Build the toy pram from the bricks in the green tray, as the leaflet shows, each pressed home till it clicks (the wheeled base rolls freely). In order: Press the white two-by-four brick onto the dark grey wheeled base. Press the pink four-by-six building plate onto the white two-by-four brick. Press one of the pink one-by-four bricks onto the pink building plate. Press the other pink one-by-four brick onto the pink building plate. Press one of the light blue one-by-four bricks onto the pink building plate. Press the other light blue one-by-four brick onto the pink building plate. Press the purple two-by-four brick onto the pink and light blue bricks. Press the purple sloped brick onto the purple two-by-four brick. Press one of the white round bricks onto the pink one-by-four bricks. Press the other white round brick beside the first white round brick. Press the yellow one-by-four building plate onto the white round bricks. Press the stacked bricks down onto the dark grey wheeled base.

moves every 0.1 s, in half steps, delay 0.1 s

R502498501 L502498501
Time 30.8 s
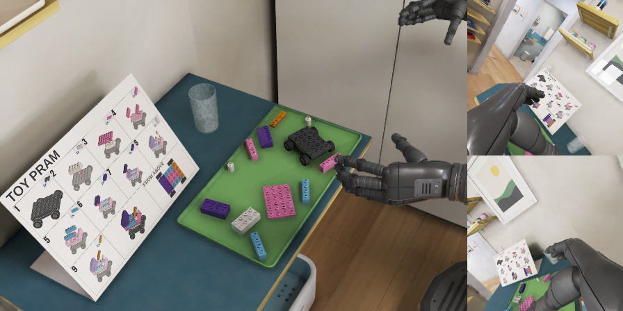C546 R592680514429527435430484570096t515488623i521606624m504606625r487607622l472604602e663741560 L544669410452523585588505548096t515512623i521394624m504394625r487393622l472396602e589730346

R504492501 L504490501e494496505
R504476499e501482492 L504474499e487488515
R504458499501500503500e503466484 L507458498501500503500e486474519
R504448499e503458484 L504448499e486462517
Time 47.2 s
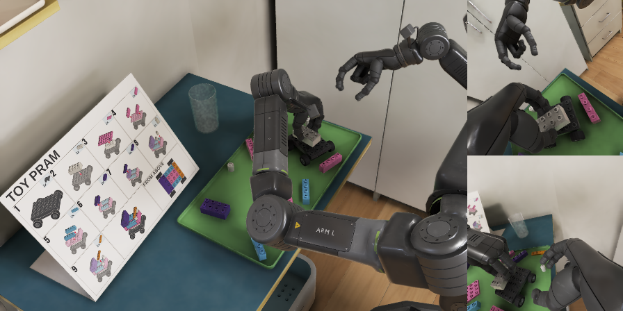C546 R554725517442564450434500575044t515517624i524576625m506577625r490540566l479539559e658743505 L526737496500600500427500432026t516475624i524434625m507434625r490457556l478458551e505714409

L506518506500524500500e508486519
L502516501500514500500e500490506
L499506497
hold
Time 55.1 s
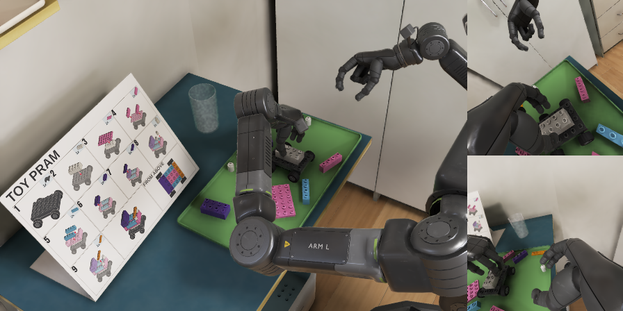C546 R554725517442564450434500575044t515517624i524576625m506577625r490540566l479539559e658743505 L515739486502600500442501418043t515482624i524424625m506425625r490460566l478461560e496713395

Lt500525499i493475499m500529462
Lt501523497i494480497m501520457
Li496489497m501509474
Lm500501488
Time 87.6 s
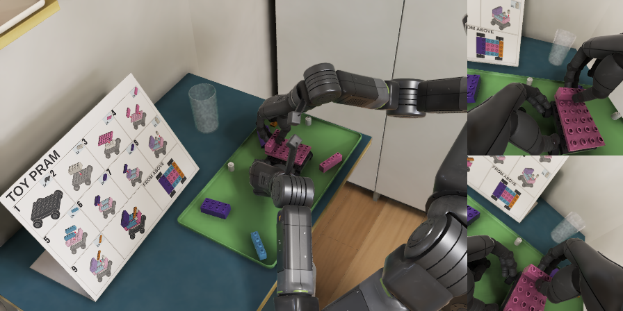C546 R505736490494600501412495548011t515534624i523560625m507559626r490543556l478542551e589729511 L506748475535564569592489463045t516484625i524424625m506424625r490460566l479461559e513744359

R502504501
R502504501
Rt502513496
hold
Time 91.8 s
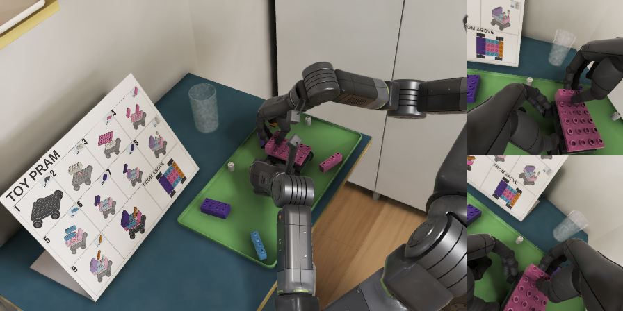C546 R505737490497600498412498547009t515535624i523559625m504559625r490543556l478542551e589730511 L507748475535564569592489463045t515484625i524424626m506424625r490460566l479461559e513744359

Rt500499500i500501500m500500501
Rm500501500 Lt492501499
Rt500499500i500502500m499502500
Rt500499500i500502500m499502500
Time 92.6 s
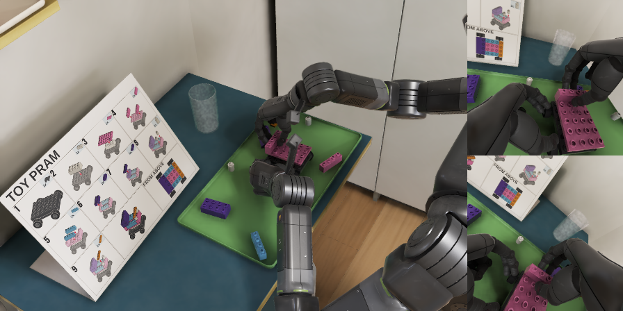C546 R505738490497600498412498547023t514528624i523566625m504565625r490543558l478541553e589730511 L507748475535564569592489463045t515484624i524424626m506424625r490460566l479461559e513744359

Rm502502500r500497504l501499504
Rt500501500r500498504l501499504 Lt492499500
Rr500499505
R504484499500502500500r500500502l500500502
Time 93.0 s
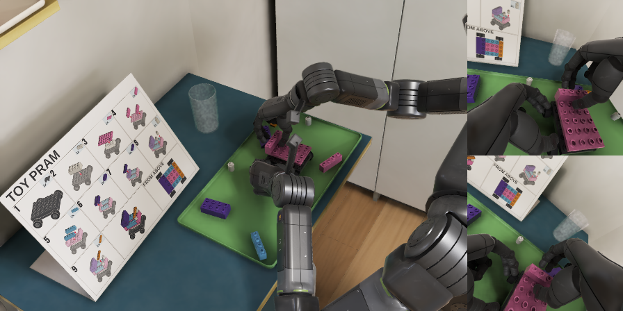C546 R505738490497600498412498547029t515525624i523569625m506568625r490540564l479539558e589730511 L507748475535564569592489463044t515483624i524424626m506424625r490460566l479461559e513744359

R506460500498504499500r500501501e487480506
R533456496495512503500r500500501l500500501e499488510
R571474489492520504500
R598498483490524505500 Lt491502499
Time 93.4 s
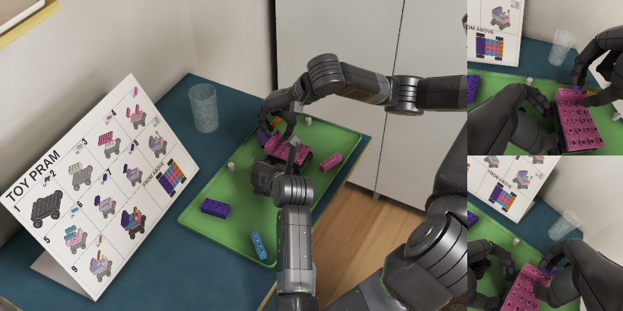C546 R509731490495600496415498553029t515525624i523569625m506569625r490540566l479539559e588728512 L506748475535563569592489463043t515482624i524424626m506424625r490460566l479461559e513744359

R606512483490526505500e560528515
R604528485490528505500e573510534 Lt492502499
R600540484490528505500e580494544
R580550488492526506500e574502530 Lt492502500
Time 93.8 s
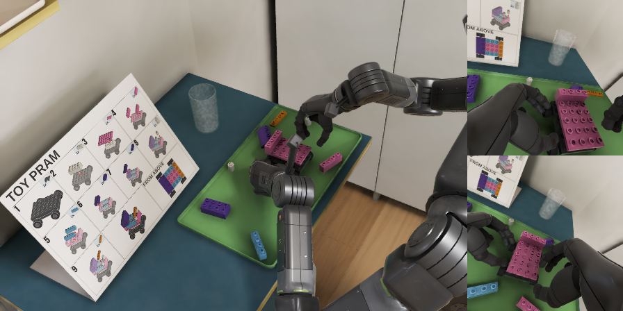C546 R531735486489599490427498568029t515525624i523569625m506569625r490540566l479539560e601733516 L507748475535564569592489463043t515482624i524424626m506424625r490460566l479461559e513744359

R553558492492524506500e565520506
R525544495492516504500
R509522497
hold
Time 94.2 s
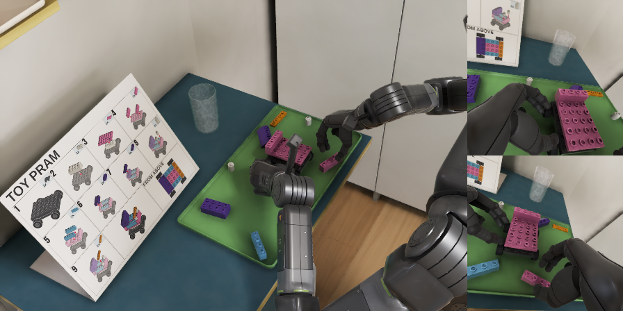C546 R540745484483598487437500578029t515525624i523569625m506569625r490540566l479539560e614735519 L507748475535564569592489463044t515483625i524424626m506424625r490460566l479461559e513744359

Lt493501499
hold
hold
hold
R497498501 Lt493500500
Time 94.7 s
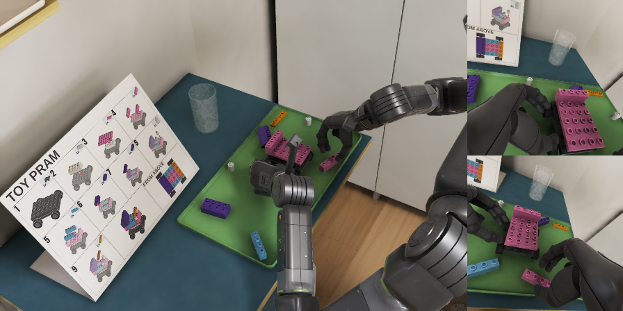C546 R540745484484598487437500578029t515525624i523569625m506569625r490540566l479539560e615735519 L507748475535564569592489463045t515484624i524424626m506424625r490460566l479461559e513744359

hold
R498500499
hold
Lt494501500
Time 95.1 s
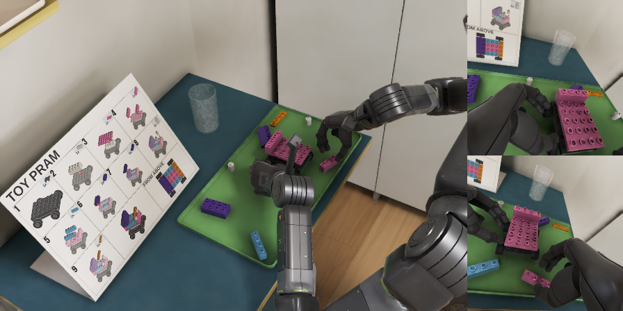C546 R540745484484598487437500578029t515525624i523569625m506569625r490540566l479539560e614735519 L507748475535564569592489463044t515483624i524424626m506424625r490460566l479461559e513744359

hold
R502504501
R502514501
R504524501
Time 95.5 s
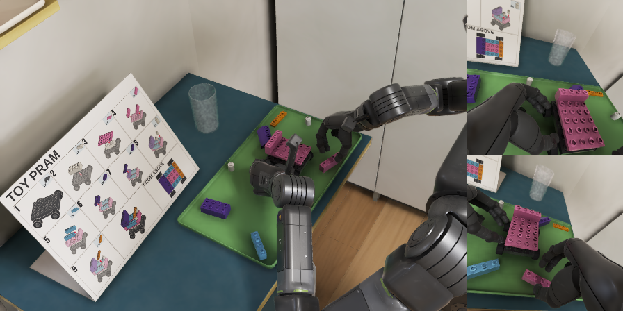C546 R540746484484598487437500578029t515525624i523569625m506569625r490540566l479539560e615736519 L507748475535564569592489463044t515483625i524424626m506424625r490460566l479461559e513744359

R502524501
R500520500
R500514500500502500500
R501508498
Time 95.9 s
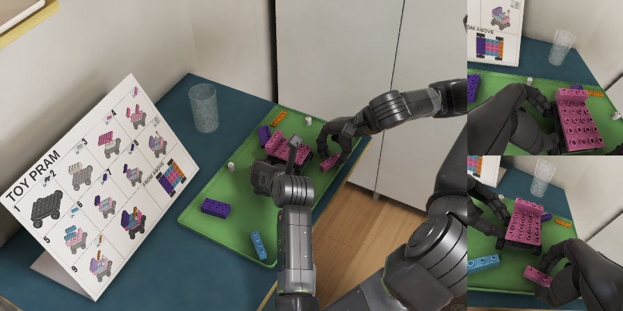C546 R540751484484598487437500578029t515525624i523569625m506569625r490540566l479539560e618737518 L507748475535564569592489463044t516483625i524424626m506424625r490460566l479461559e513744359

hold
Lt494501499
R500500500
hold
Rt499503500i500497500m500496500
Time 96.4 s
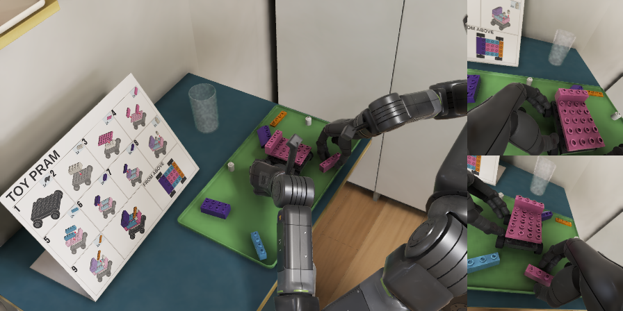C546 R540752484484598487438500578027t515526624i523569625m506569625r490540566l479539560e618738518 L507748475535564569592489463044t516483624i524424626m506424625r490460566l479461559e513744359

Ri500496500m500495500 Lt494501500
Rt500503500m500495500
Rt500503500i500496500m500495500 Li499499500
Rt500503500i500496500m500495500
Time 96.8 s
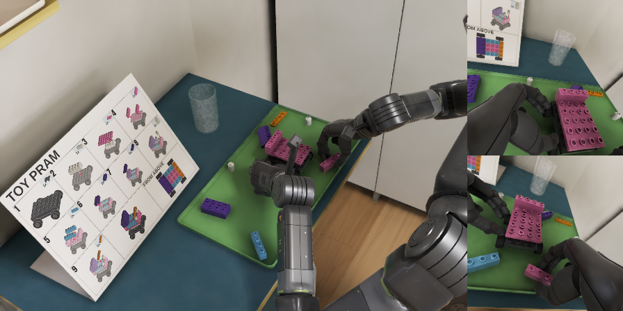C546 R540752484484598487438500578020t515529624i523565625m506564625r490540566l479539560e618738518 L507748475535564569592489463044t516483624i524424626m506424625r490460566l479461559e513744359

Rt500503500i500496500m500495500
Rt500503500i500496500m500495500
Rt500499500i500496500m500499500
Ri500496500
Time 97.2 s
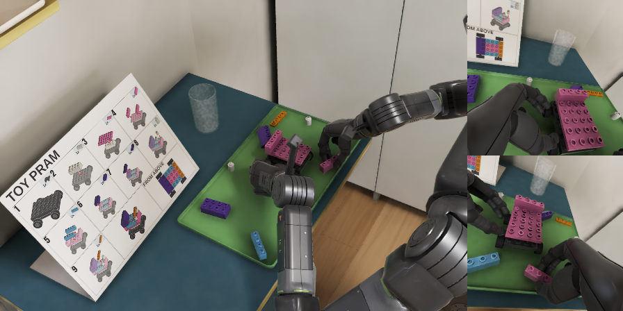C546 R540752484483598487438500578014t515531624i524560625m506559626r490540566l479539560e618738518 L507748475535564569592490463044t515482624i524424625m506424625r490460566l479461559e513744359

Rt501506498i500498499m500496498r500500499
Rt502517495i499496498m500492496r500500497l500501498 Lt494502500
Rt503524492i498493497m499489495l501500497
Ri498491496m499489495r500500497l501501497
